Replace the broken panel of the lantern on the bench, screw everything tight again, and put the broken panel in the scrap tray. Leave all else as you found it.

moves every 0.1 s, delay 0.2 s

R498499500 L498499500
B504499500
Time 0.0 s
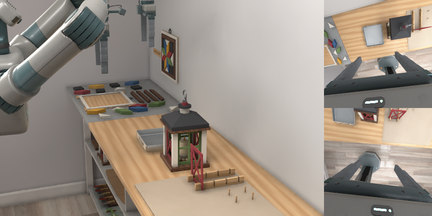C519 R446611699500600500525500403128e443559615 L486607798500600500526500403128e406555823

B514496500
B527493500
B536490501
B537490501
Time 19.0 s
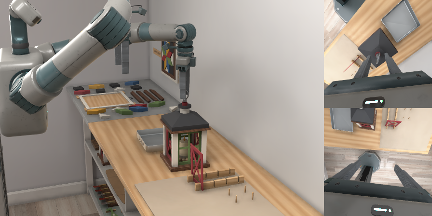C519 R464611699500600500526500403128e461559615 L525655754500600500512500599011e456597803

L498499501500430499500e499493498
L498499501500429500500
L498499501500428500500e499493496
L498499501500428500500
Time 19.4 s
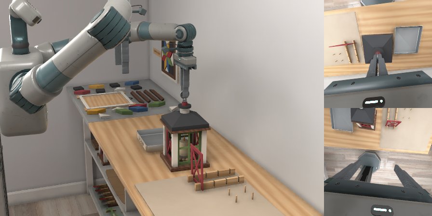C519 R464611699500600500526500403128e462559615 L525655754500600500446500584004e456594803

L498499501500428500500e499492495
L498499501500428500500
L498499501500428500500
L498499501500428500500e499493495
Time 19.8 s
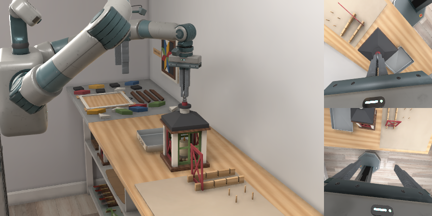C519 R464611699500600500526500403128e462559615 L525655754500600500401500517004e455591803

L498499501500429500500
L498499501500429500500e499491494
L498499501500428500500
L497499501500428500500e499491493
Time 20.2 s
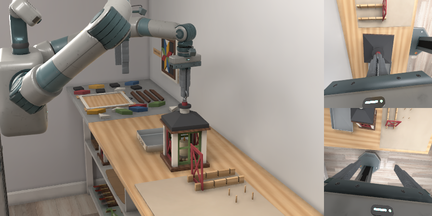C519 R464611699500600500526500403128e462559615 L525655754500600500421500439004e454589802

L497499501500428500500
L497499501500428500500e499491492
L497499501500428500500
L497499501500428500500e499490491
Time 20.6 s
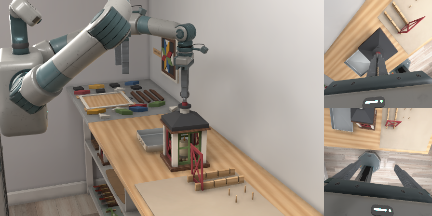C519 R465611699500600500526500403128e461559615 L525655754500600500492500400004e453585801

L497499501500429500500
L497499500500429500500e499490489
L497499500500429500500
L498499500500428500500e498490488
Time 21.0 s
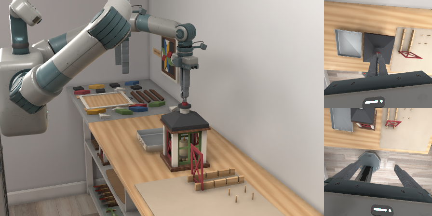C519 R464611699500600500526500403128e462559615 L525655754500600500568500427004e452581799

L498499500500428500500
L498499500500428500500e498490487
L498499500500428500500
L498499500500428500500e497489485
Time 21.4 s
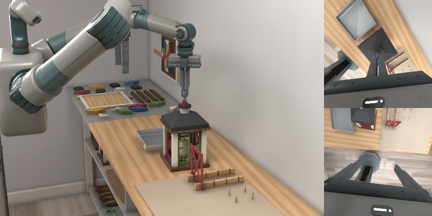C519 R464611699500600500526500403128e462559615 L525655754500600500600500501004e451577796

L498499500500431500500
L498499500500449500500
hold
hold
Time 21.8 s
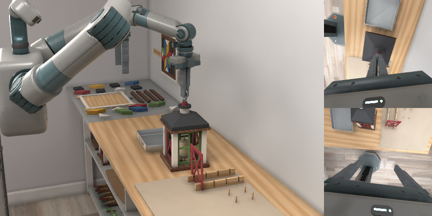C519 R464611699500600500526500403128e462559615 L525655754500600500571500571004e449573792

hold
hold
L498499501500508500540
L498499501500518500540
L498499501500537500536e504510505
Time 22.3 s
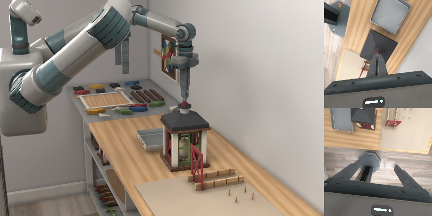C519 R464611699500600500526500403128e462559615 L525655754500600500566500575016e449572791

L498499501500554500500
L498499501500565500500e505514508
L499499501500570500500
L499499501500571500500e506516507
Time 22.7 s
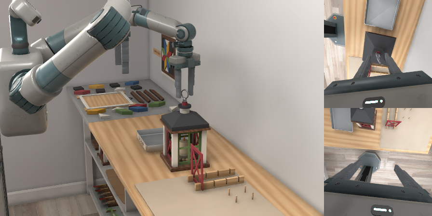C519 R464611699500600500526500403128e462559615 L525655754500600500591500541052e450575794

L499499501500572500500
L498499501500571500500e505515507
L498499501500571500500
L498499501500571500500e505514505
